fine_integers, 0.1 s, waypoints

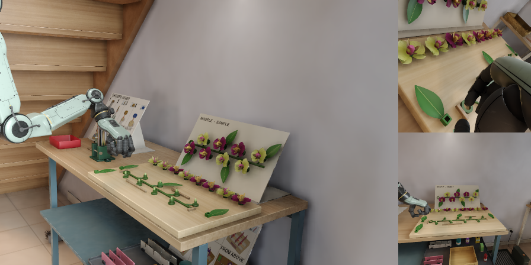R 516 193 73, 0 -1 -100, 72 -70 1, 13, tips 22 34 129, 24 79 130, 8 53 89, -14 48 79. Camera 425 -1309 481, 26 95 -19, 96 -26 5
51596,19299,7346,28886,12194,9,1295,2246,3389,12854,2356,7898,13022,822,5290,8943,-1351,4824,7919

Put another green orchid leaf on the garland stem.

51284,20040,7364,28852,12526,18,1264,2243,3384,12842,2352,7898,13018,823,5288,8902,-1353,4880,7883
